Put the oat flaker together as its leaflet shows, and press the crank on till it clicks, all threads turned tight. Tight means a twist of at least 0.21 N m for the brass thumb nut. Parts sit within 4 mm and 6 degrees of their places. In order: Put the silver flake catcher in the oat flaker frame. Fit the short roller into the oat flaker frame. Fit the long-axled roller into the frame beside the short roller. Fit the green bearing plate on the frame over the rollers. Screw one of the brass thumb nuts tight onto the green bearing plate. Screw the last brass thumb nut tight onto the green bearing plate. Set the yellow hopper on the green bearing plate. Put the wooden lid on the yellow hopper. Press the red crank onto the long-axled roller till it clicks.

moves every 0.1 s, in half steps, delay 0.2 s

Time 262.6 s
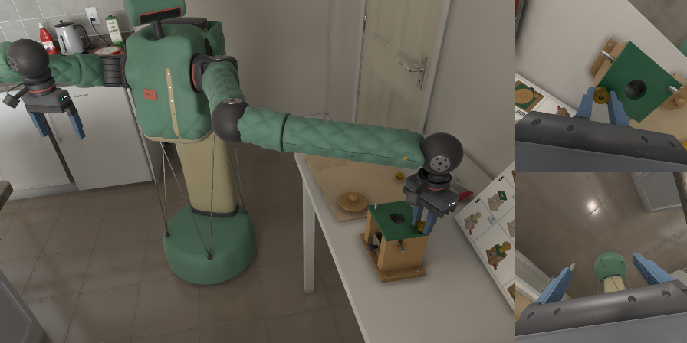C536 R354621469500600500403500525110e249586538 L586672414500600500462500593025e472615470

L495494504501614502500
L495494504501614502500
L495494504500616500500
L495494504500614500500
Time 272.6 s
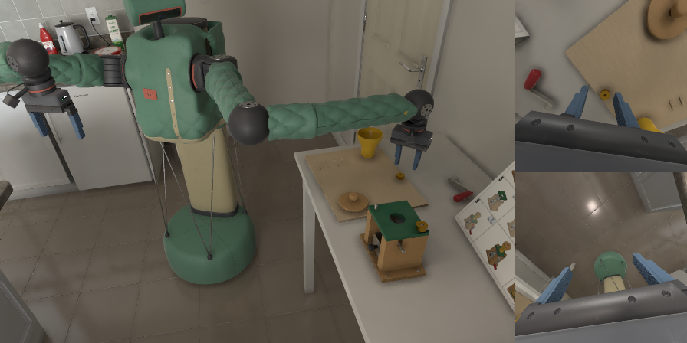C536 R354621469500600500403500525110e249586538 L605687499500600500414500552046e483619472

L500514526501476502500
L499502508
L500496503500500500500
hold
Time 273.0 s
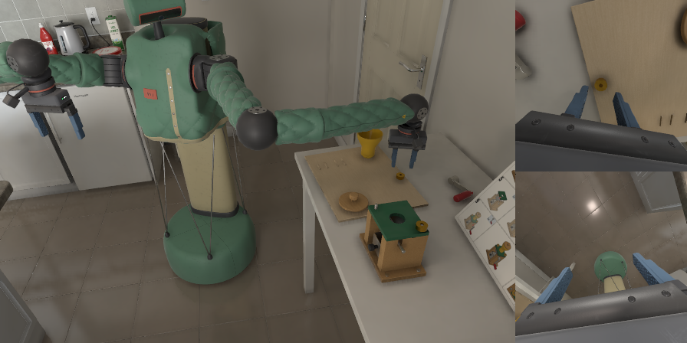C536 R354621469500600500403500525110e249586538 L606693508499600500403499524046e487624473

L498498501
L498512501
L498526501499502498500
L500536503
L500540503
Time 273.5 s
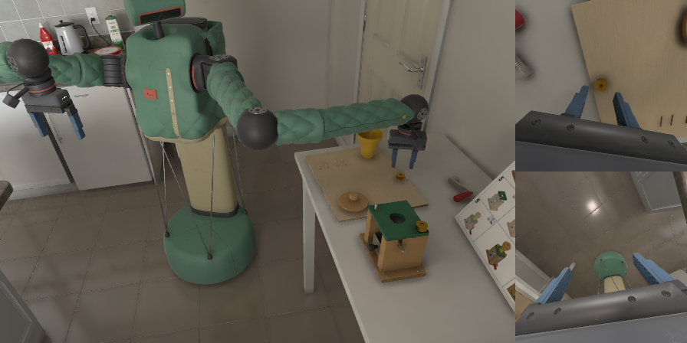C536 R354621469500600500403500525110e249586538 L606694508500600500403500524046e488625473

L500536503
L498526501
L497512502
hold
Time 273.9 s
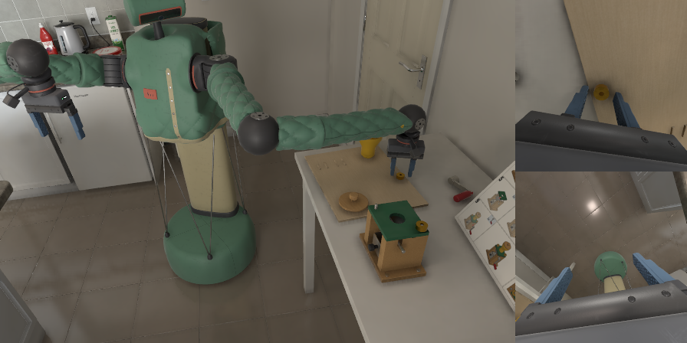C536 R354621469500600500403500525110e249586538 L606702508500600500403500525046e488628473

hold
L500496503500500500468
hold
hold
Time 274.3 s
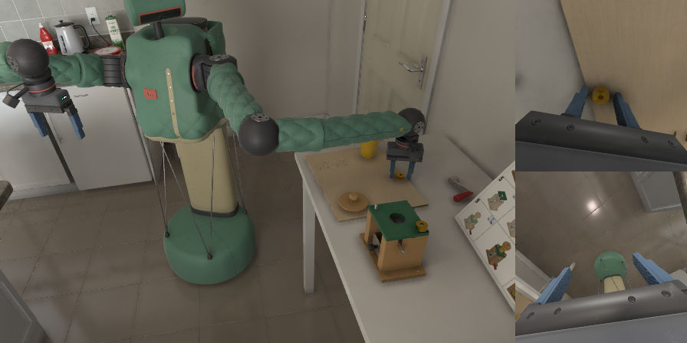C536 R354621469500600500403500525110e249586538 L606705508500600500403500525046e488629473

L498496501
hold
hold
hold
hold
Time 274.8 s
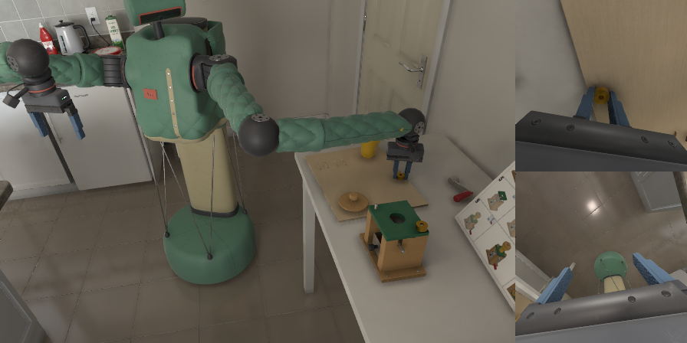C536 R354621469500600500403500525110e249586538 L606705508500600500403500525025e488629473

hold
hold
hold
L497494502
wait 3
L498474501500498500500
L495448494500494500500
L483424475499478498500
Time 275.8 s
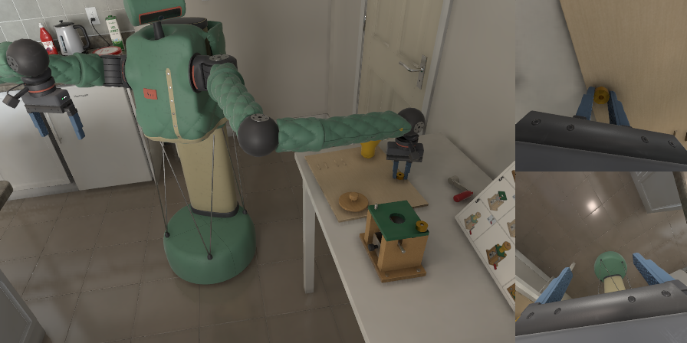C536 R354621469500600500403500525110e249586538 L606705508500600500403500525025e488629472

L468412454499462498500e447476488
L456412435500456500500e436480487
L451420422501452502500
L447430414500450500500
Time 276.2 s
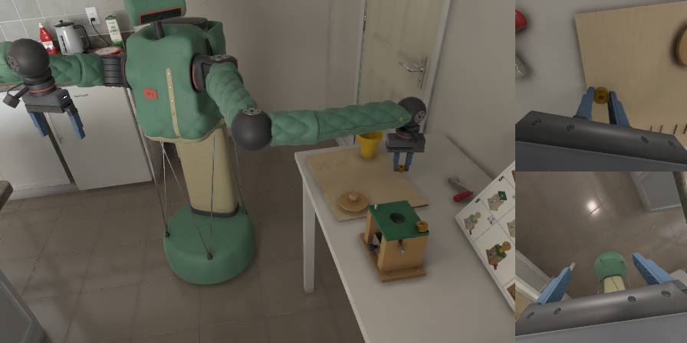C536 R354621469500600500403500525110e249586538 L603691502501600500400501510025e482623471

L446438416500452500500
L442444411498452501500
L441448406498452501500
L441456406500452500500
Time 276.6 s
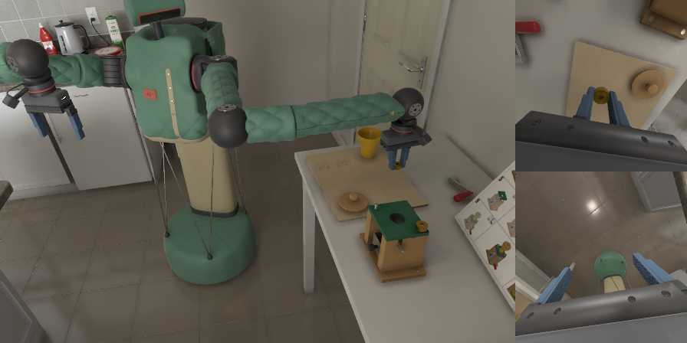C536 R354621469500600500403500525110e249586538 L592677485501600501403501474025e467619469

L438462403500452500500
L439468401500452500500
L440476402498452501500
L440488399497452500500
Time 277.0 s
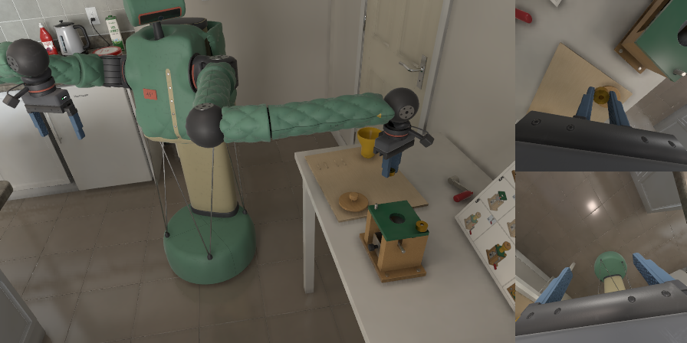C536 R354621469500600500403500525110e249586538 L581668466501600501416501445025e454617468

L446498410497456500500
L458502431500466500500
L472502456500478500500
L488500482498490501500
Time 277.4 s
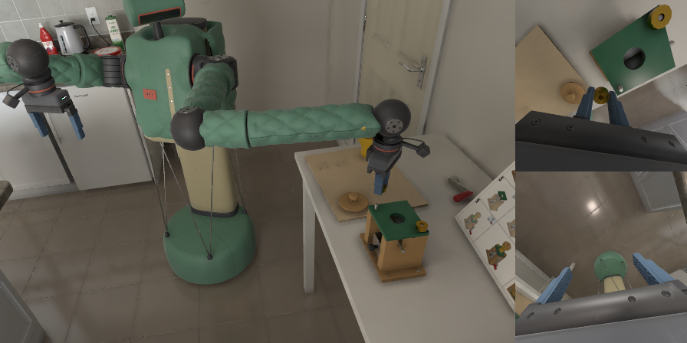C536 R354621469500600500403500525110e250586538 L567665442501600501443501418025e444618468

hold
hold
hold
hold
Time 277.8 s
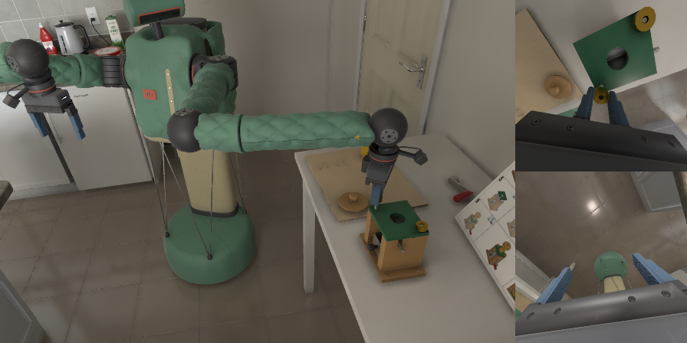C536 R354621469500600500403500525110e250586538 L563666436500600501452501412025e442619468

L497502502499500498500
L500506503
L500506503
L500506503
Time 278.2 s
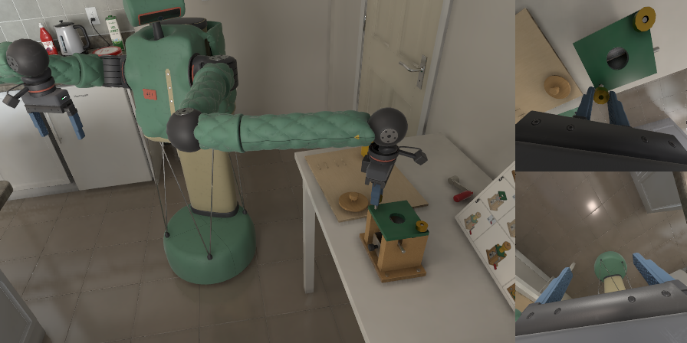C536 R354621469500600500403500525110e250586538 L563667436500600500452500412025e442619468

L498508504
L498508504
L498506504
L498506504
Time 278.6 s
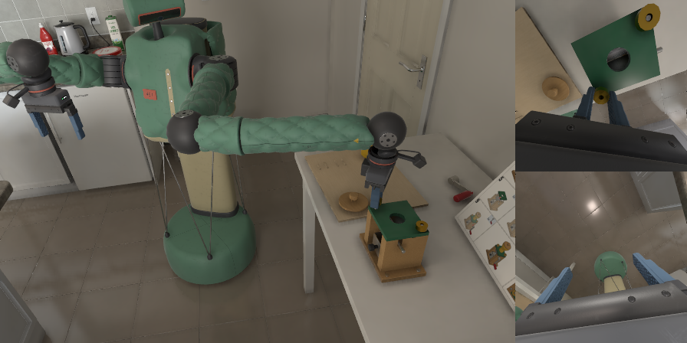C536 R354621469500600500403500525110e250586538 L563669436500600500452500412025e442621468

L498504504
L498500504
L498494504
hold
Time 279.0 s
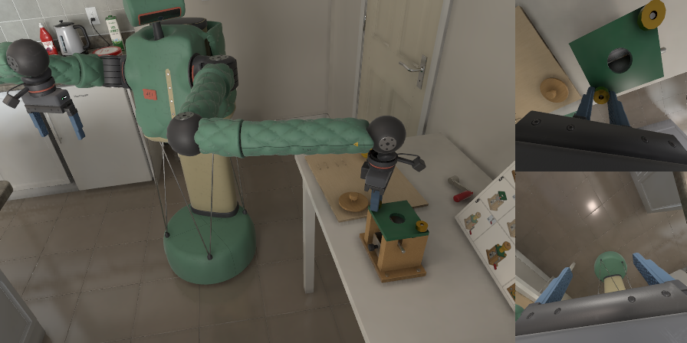C536 R354621469500600500403500525110e250586538 L564671436501600500452500412025e442622468

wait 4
L498496504500544500500
L498496504500590500500
L497496502500610500500
L497496502500612500500
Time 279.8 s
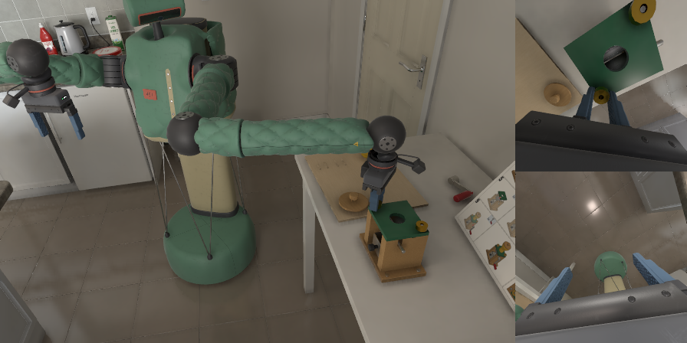C536 R354621469500600500403500525110e250586538 L564671436501600500435500424025e442621468

L497496502500612500500
L497496502500612500500
L497496502500614500500
L495496504500612500500
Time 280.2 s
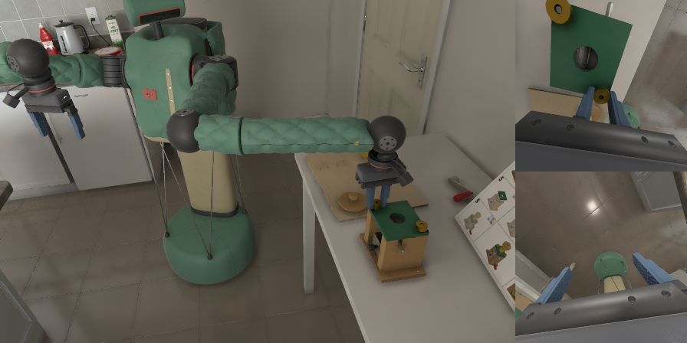C536 R354621469500600500403500525110e250586538 L564672436500600500401500485025e442619468

L495496504500610500500
L495496504500612500500
L495496504500612500500
L495496504500614500500
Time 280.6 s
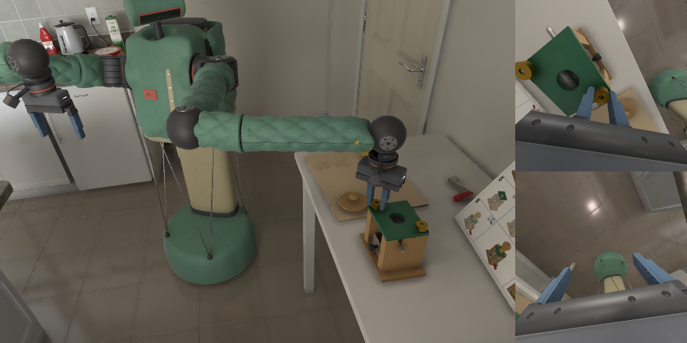C536 R354621469500600500403500525110e250586538 L564672436500600500428500569025e442617469

L495496504500614500500
L494496505500610500500
L494496505501610502500
L494496505501612502500
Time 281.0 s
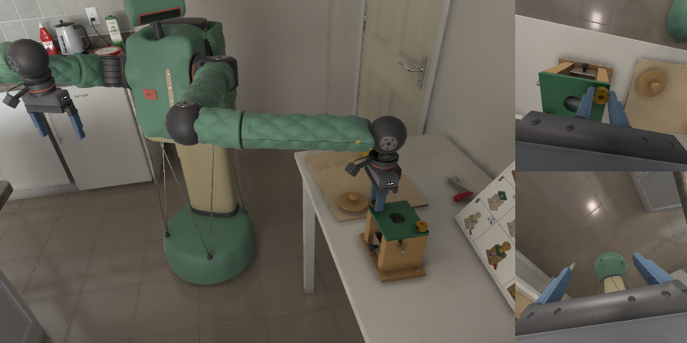C536 R354621469500600500403500525110e249586538 L564672436500600500492500600025e442614469

L494496505501612502500
L494496505501612502500
L494496505501612502500e507484502
L495496507501612502500
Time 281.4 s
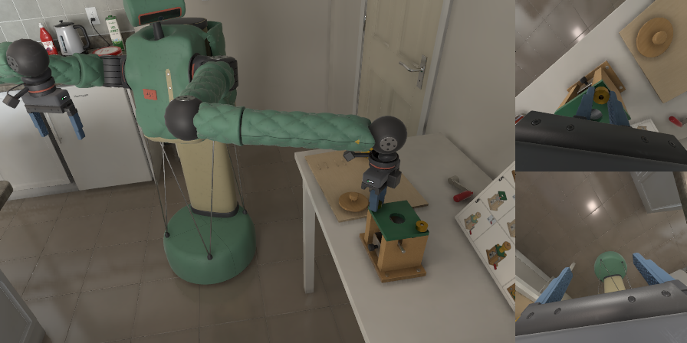C536 R354621469500600500403500525110e249586538 L564672436500600500574500567025e443610470

L495496507500614500500
L495496507500612500500
L495496507501614502500
L495496507502610499500
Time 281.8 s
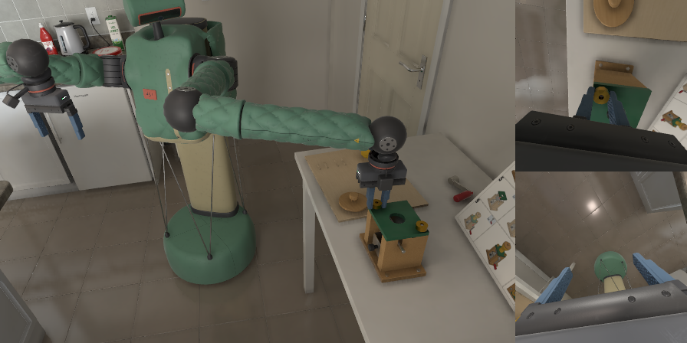C536 R354621469500600500403500525110e249586538 L564672436500600500600500492025e443605471

L497496505500610500500
L497496505501616502500
L497496505500612500500
L497496505500586500500
